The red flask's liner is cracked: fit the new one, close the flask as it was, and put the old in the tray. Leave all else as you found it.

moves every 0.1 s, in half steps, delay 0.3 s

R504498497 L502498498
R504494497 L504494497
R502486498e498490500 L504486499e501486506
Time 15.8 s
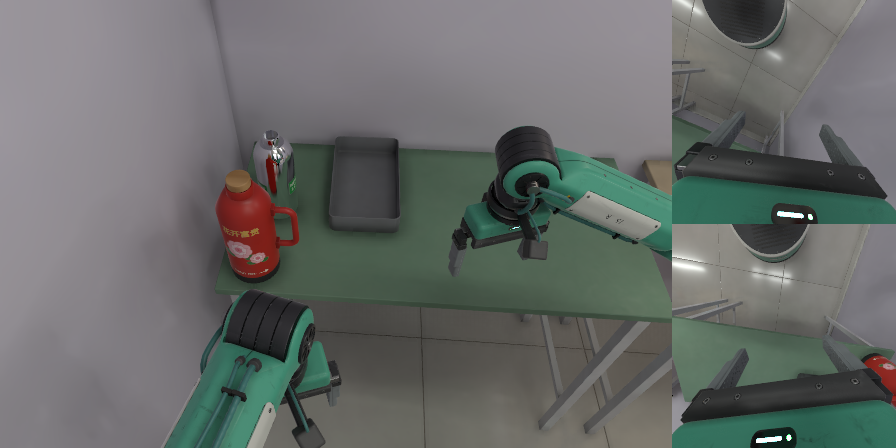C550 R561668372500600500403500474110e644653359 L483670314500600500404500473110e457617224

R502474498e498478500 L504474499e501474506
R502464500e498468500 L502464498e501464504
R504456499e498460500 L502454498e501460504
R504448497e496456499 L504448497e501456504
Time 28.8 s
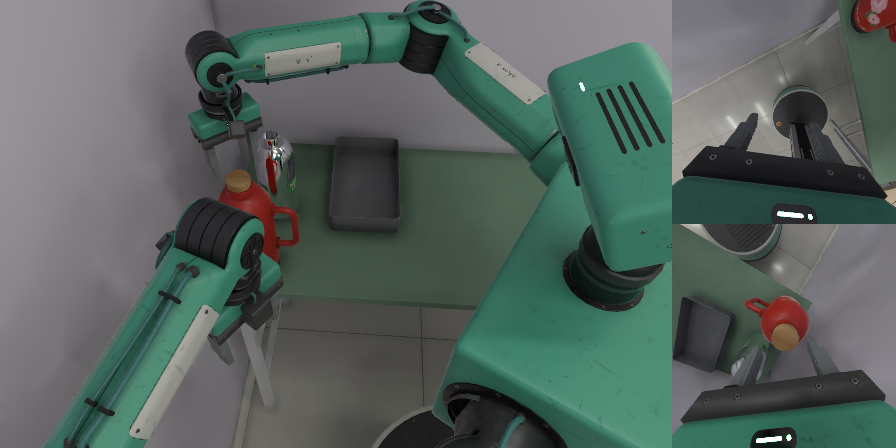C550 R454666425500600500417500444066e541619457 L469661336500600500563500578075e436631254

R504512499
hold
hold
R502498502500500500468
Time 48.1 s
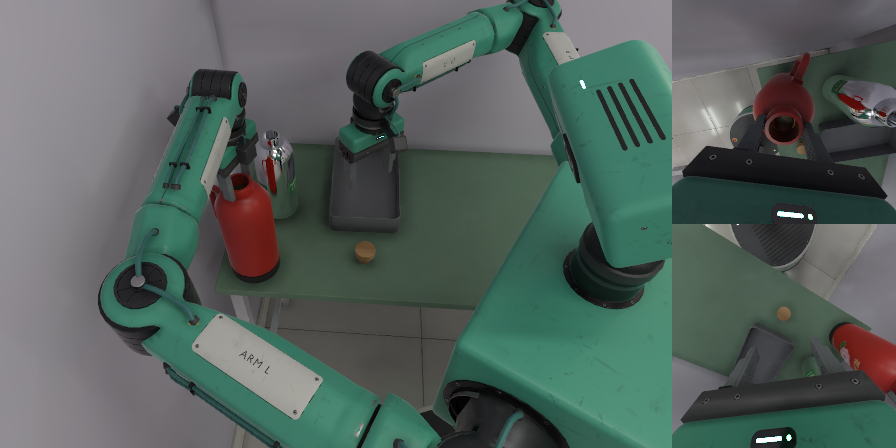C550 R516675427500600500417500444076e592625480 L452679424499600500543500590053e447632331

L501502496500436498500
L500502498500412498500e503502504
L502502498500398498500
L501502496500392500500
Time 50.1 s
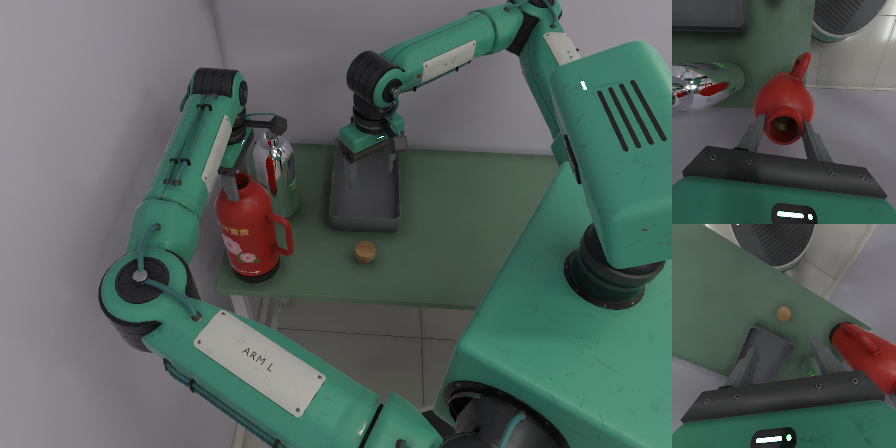C550 R516675427500600500417500444076e592625480 L452678424499600499489499401053e447630331

L499502496500422500500
L501500496500456500500e502494502
L501496496
L501492496500498500500
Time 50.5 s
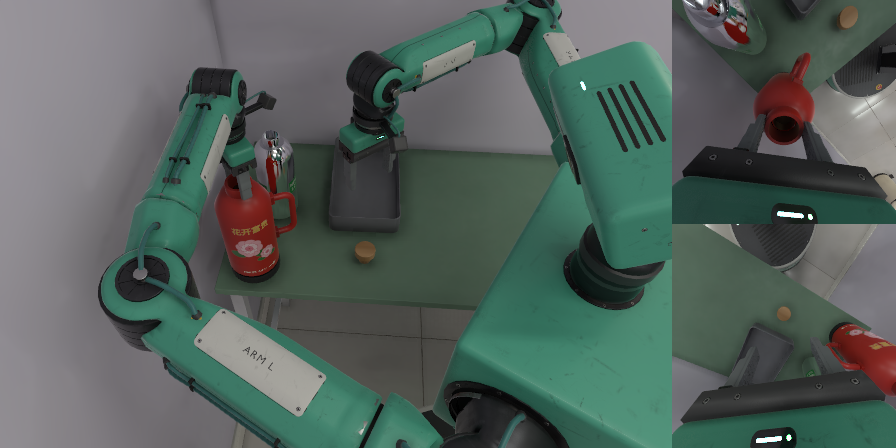C550 R516675427500600500417500444076e592625480 L452678424500600500561500421053e447629331

L501488496
L499488496
hold
L502496498
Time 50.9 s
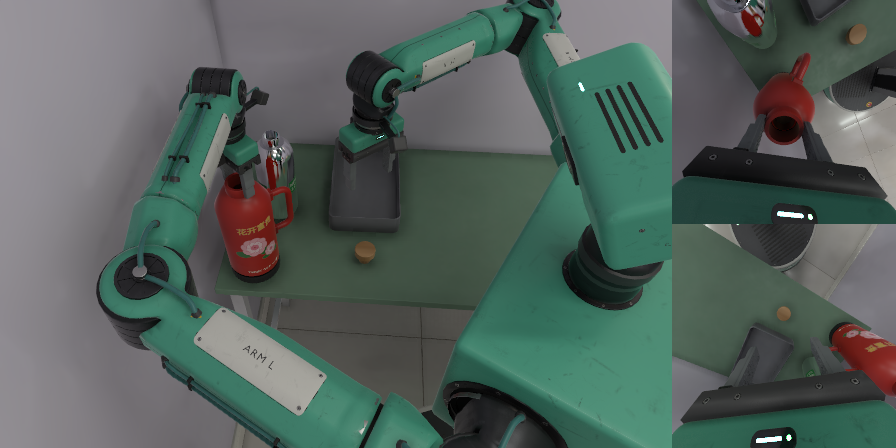C550 R516675428500600500417500444076e592625480 L452678424500600500570500429053e447628331

L502496498
L502492498
L502478498
L501462496
L501440496
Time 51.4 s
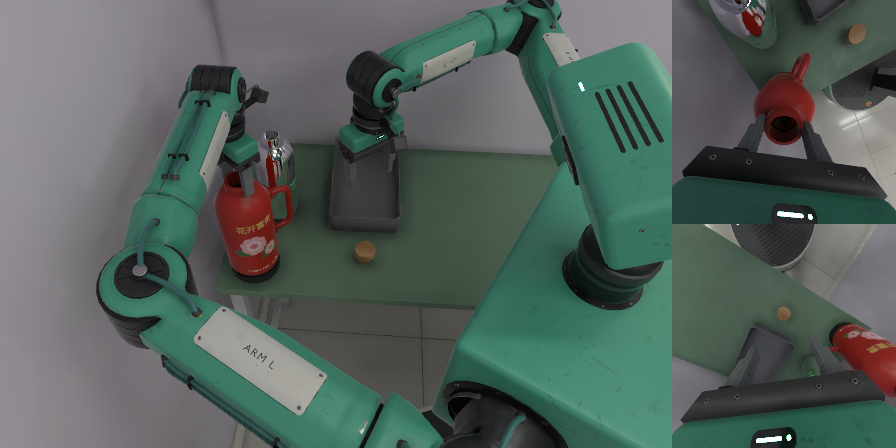C550 R516675427500600500417500444076e592625480 L452677424500600499570500429053e447627331

L501420496
L502406498
L502400498
L502398498e524444510
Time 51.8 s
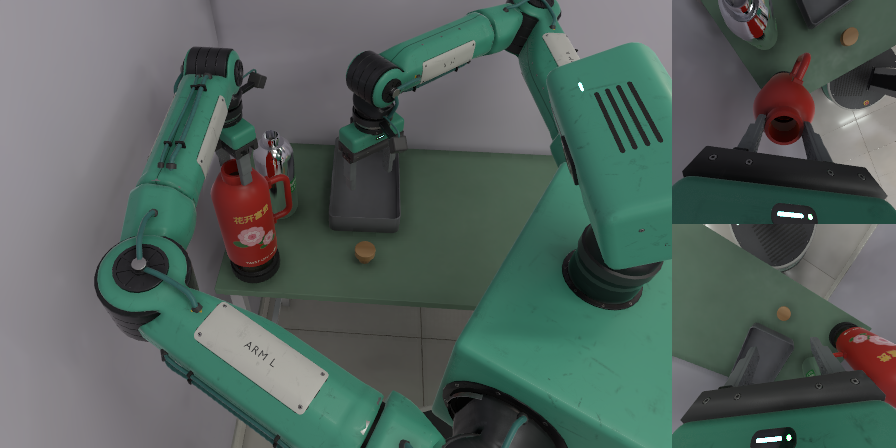C550 R516675427500600500417500444076e592625480 L452667424500600499570500429053e448624331

L501398496
L501396496
L501398494
L503404481e528438498
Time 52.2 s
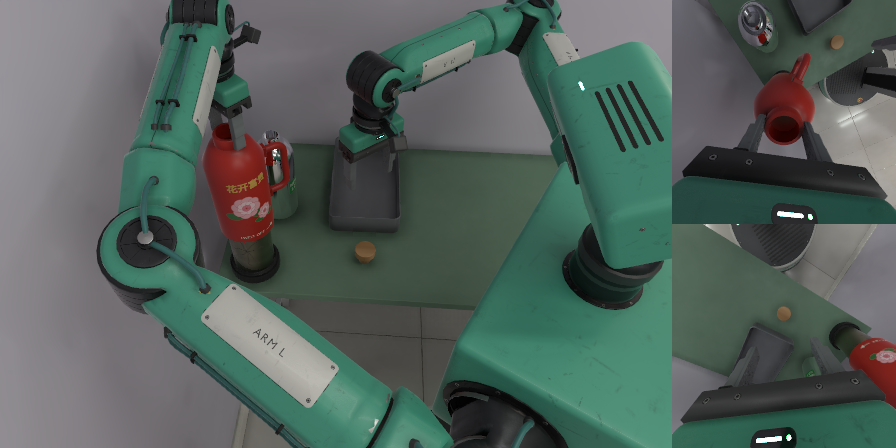C550 R516675428500600500417500444076e592625480 L453645424500600499570500429053e452613333

L508418462502502502500e516428473
L514444431502510502500e490442437
L520474408500518500500e472458411
L520492396500522498500e465474404
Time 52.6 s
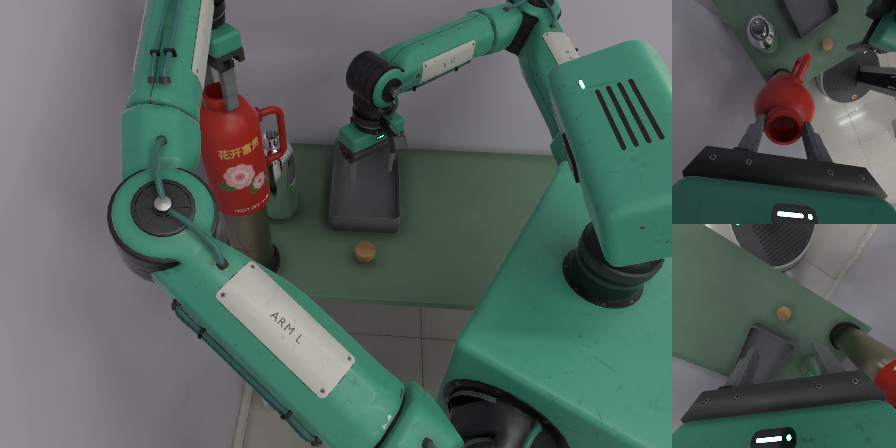C550 R516675428500600500417500444076e592625480 L453624422500600499570500429053e458600334

L522498395500524498500e465488406
L524498397498524500500e477482404
L525498399500522500500e484482407
L524498397500522500500
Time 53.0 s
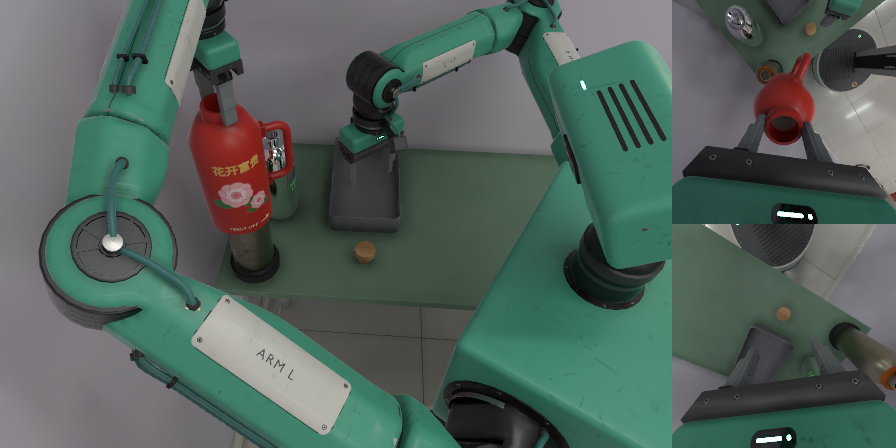C550 R516675427500600500417500444076e592625480 L457619402499600500560501420053e453590315

L522498397500524498500
L521498402498524498500
L518500410498524500500
L516498431500524500500e493510444
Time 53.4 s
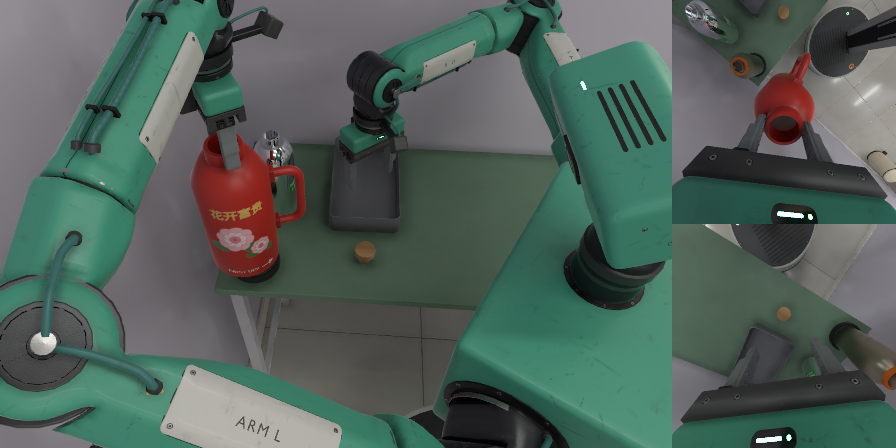C550 R516675427500600500417500444076e592625480 L462618381499600500545501410053e448587294

L513498453500522500500e500500460
L506498477500512500500e503496481
hold
hold
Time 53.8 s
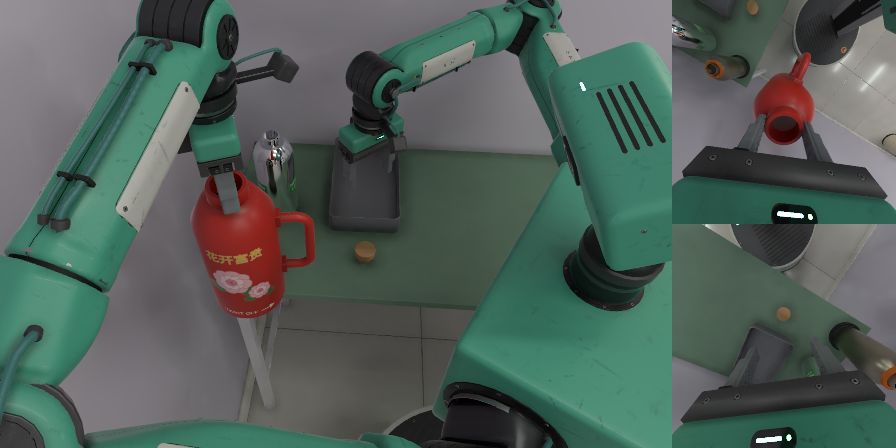C550 R516675427500600500417500444076e592625480 L465618363499600500528500404053e446589277

L502498500
hold
hold
L504498497
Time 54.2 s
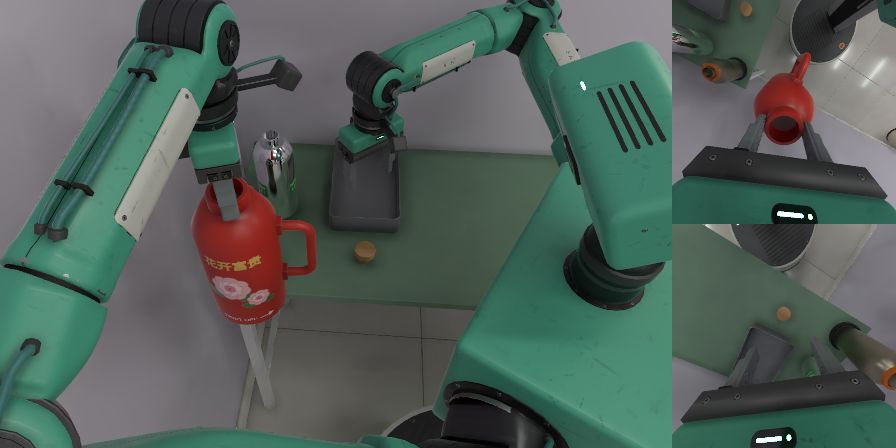C550 R516675427500600500417500444076e592625480 L466619362499600500524500403053e446589274

L504498497
hold
hold
R483498497500500500488
R461496496
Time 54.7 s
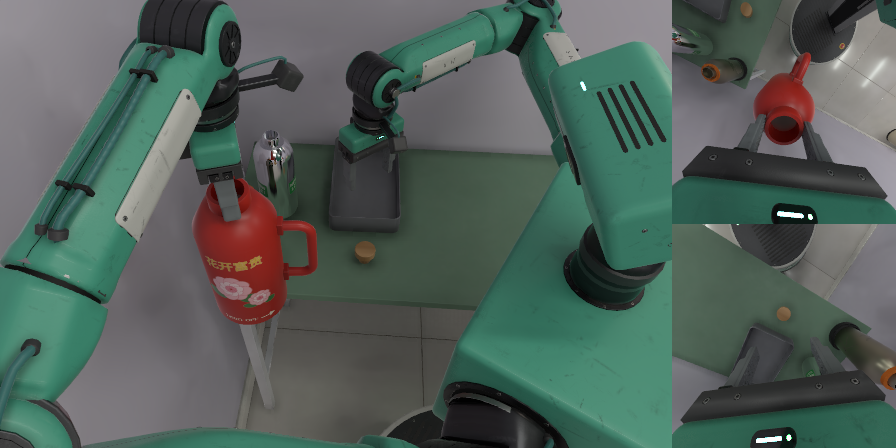C550 R516675427500600500417500444076e592625480 L466619362499600500524500403053e446589274

R437492496
R418490495
R408492492 L502498498
R404492493e417492473
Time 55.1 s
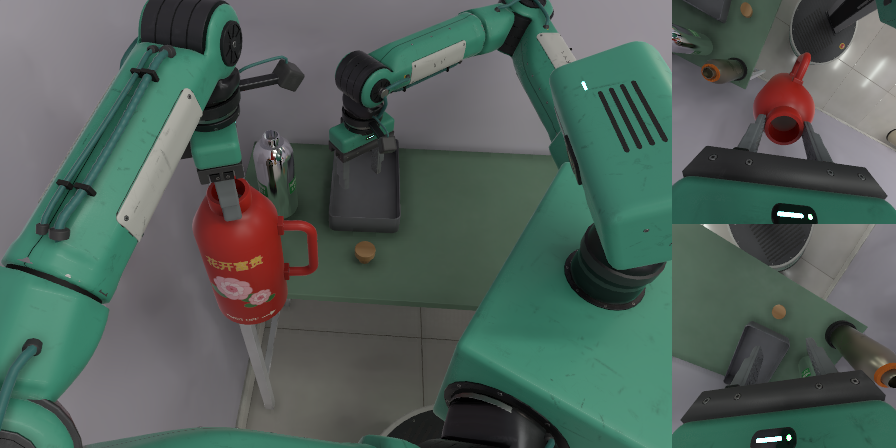C550 R510674427500600500417500444064e588625480 L466619362499600500524500403053e446589274

R404494493e418492468
R404494493e419494464
R402496493
R402496495
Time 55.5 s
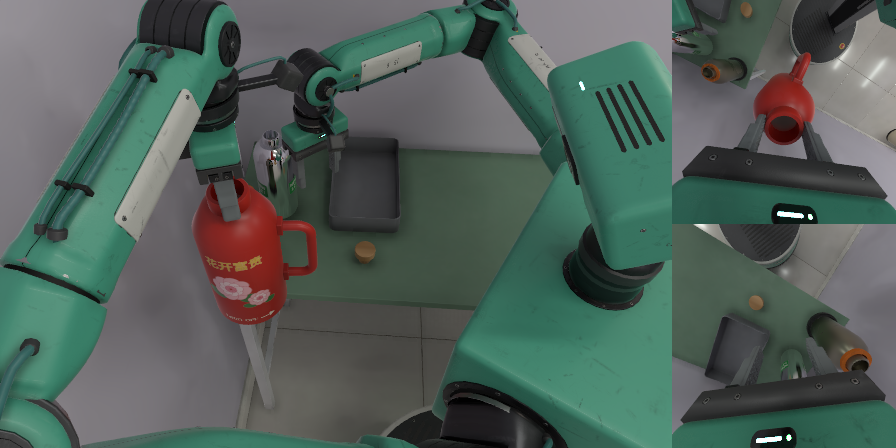C550 R489673426501600499417500444064e570623475 L466619362499600500524500403053e446589275

R406498494
R416498495
R437498496
R457498499
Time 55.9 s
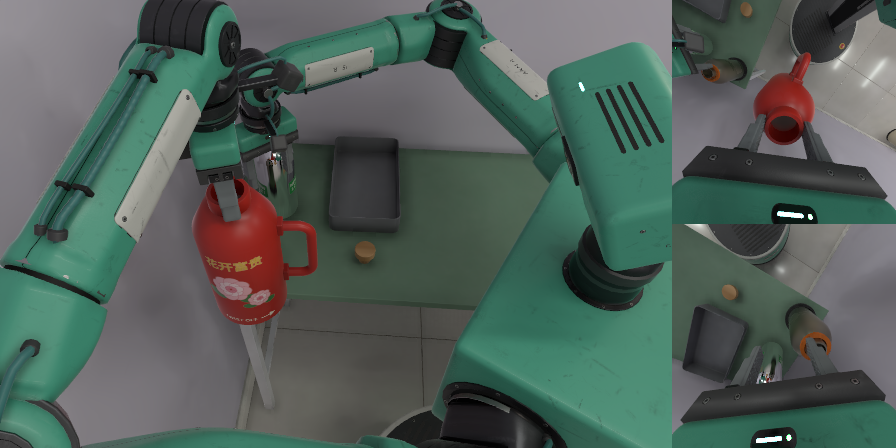C550 R467672425501600499417500444064e552622466 L466619362499600500524500403053e446589274

R480498501
hold
hold
hold
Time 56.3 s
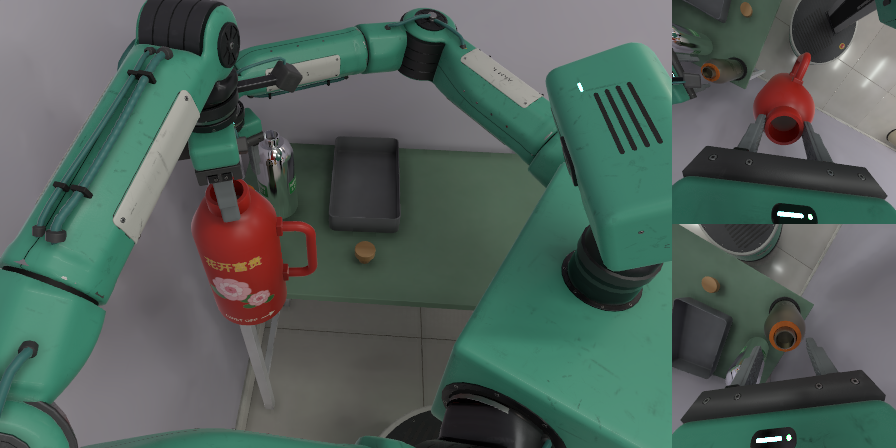C550 R454672425501600499417500444064e541623458 L466619362499600500524500403053e446589274

hold
hold
hold
R506496499
hold
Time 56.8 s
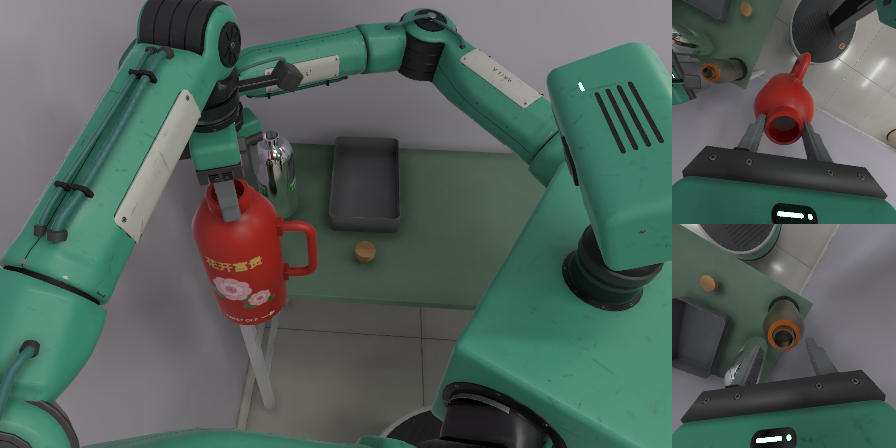C550 R453672425500600500417500444064e540623458 L466619362499600500524500403053e446589274

hold
hold
R502512500500500502492
R502524500
R502532500
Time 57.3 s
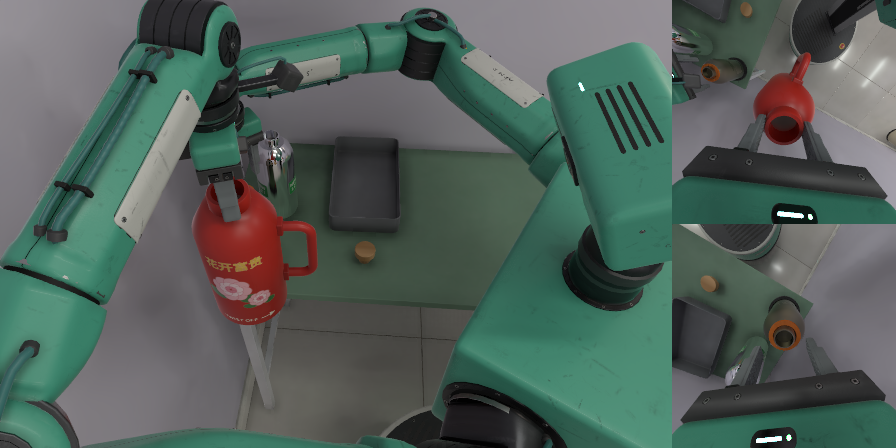C550 R454672425500600500417500444064e541623458 L466619362499600500524500403053e446589274

R502534500
R504530501
R504520499
hold
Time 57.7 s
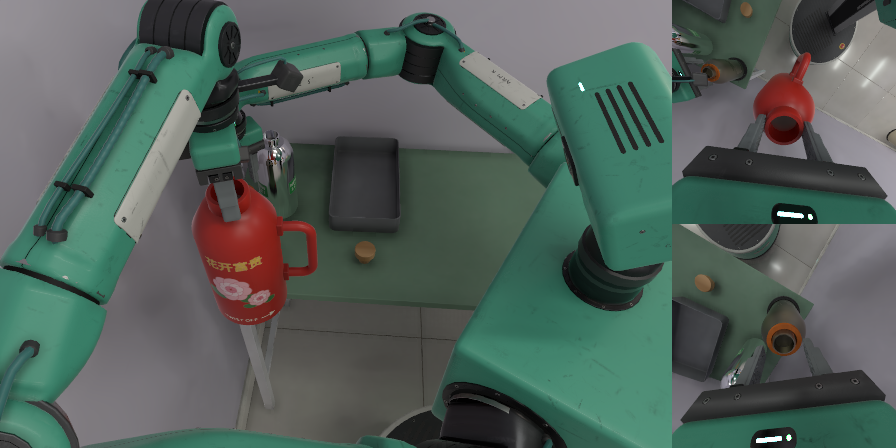C550 R454678425500600500417500444056e541625459 L466619362499600500524500403053e446589274

R502500500
R502498500500500500472
hold
hold
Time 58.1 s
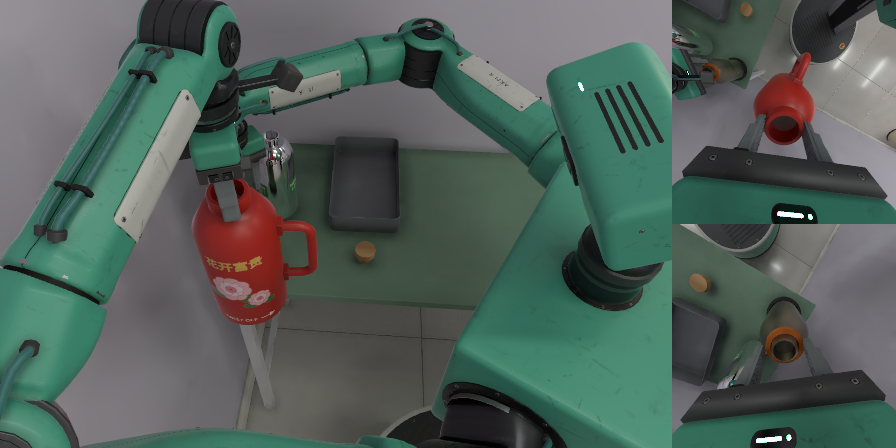C550 R454682425500600500417500444056e541628459 L466619362499600500524500403053e446589274

hold
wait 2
R502480500
R504460499
R506436501
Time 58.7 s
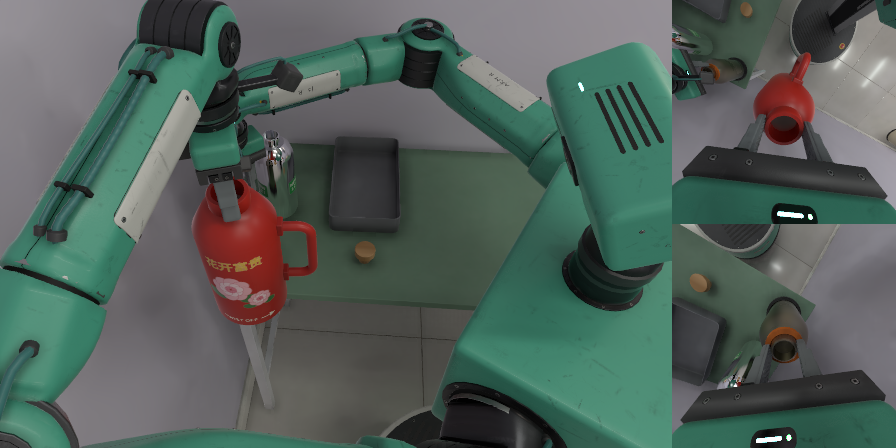C550 R454682425500600500417500444037e541628459 L466619362499600500524500403053e446589274

R515424506
R542432522
R573450539e559476539
R589472551e576486549
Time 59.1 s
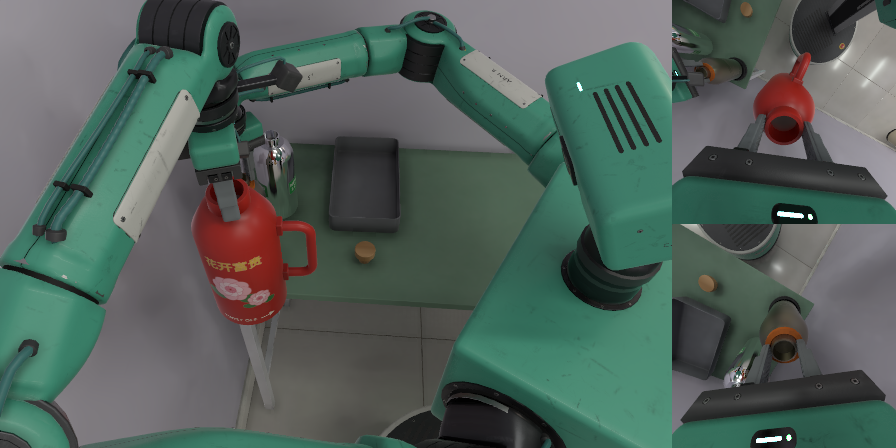C550 R454673425500600500417500444037e541624459 L466619362499600500524500403053e446589274

R596488556
R597498554
R595498552
R595498552
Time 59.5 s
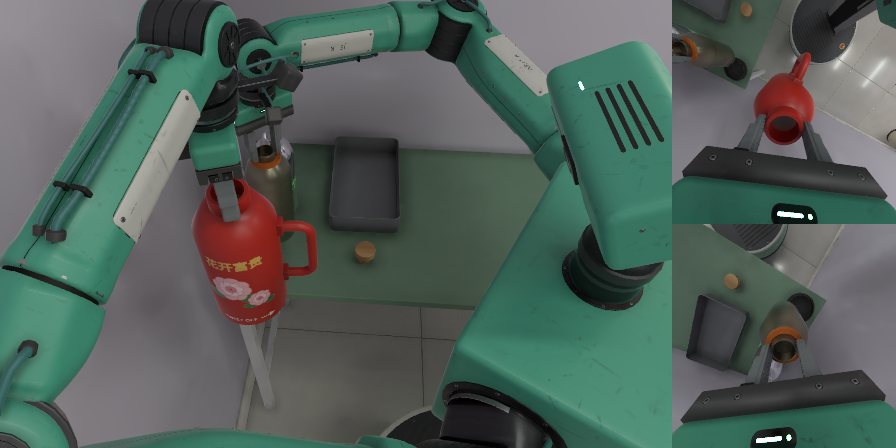C550 R470664434499600500417499444037e554619466 L466619362499600500524500403053e446589274

R597498552
R597498552e597510525
R595496552e598508519
R595496552e597512513
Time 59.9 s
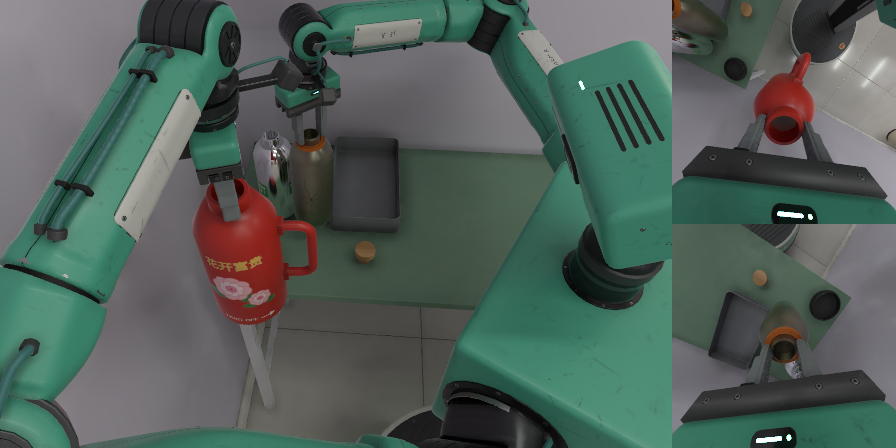C550 R491664446499600500417499444037e575621476 L466619362499600500524500403053e446589274

R590498555e592514508
R569498566e573512503
R538496577
R483496573
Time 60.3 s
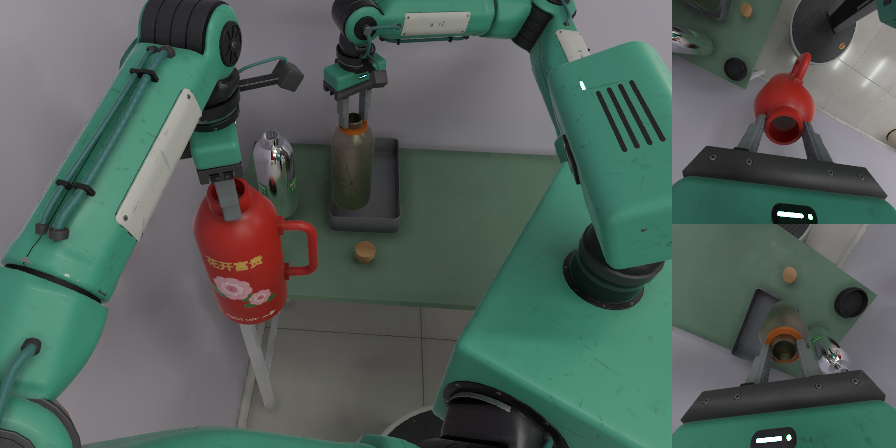C550 R512664458499600500417499444037e598623481 L466619362499600500524500403053e446589274

R433498563
R407498553
R404496549
R406494549e405488487
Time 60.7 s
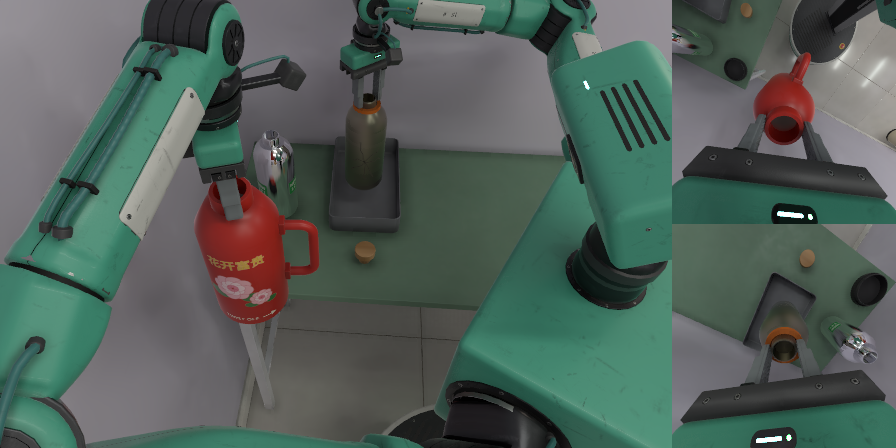C550 R515664474500600499417499444037e608626481 L467618362499600500524500403053e446589274

R408494549
R406494549
R406500547
R412518544
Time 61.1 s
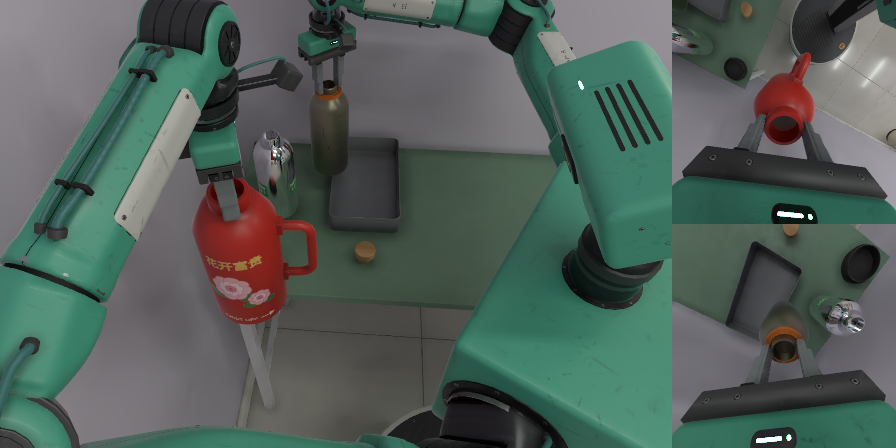C550 R494664487500600499417500444037e589624480 L466619362499600500524500403053e446589274

R423538538
R451562524
R477574508
R496560501
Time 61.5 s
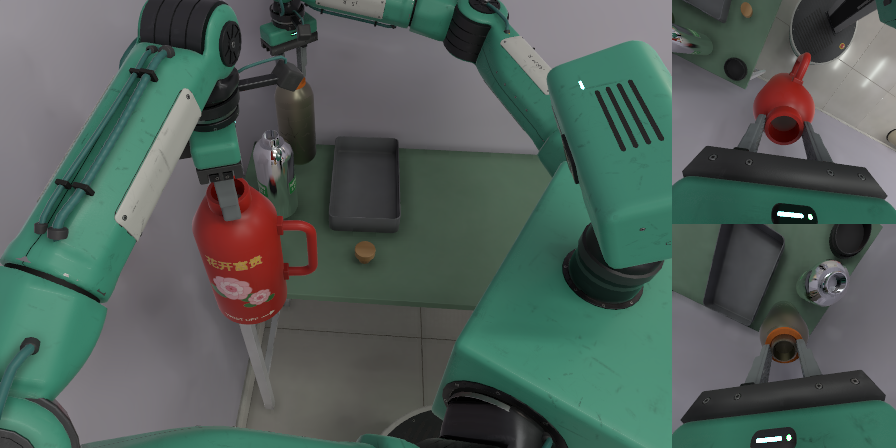C550 R475667498500600499417500444037e566624474 L466619362499600500524500403053e446589274

R502536498
R501520496
R501512496
R501504496
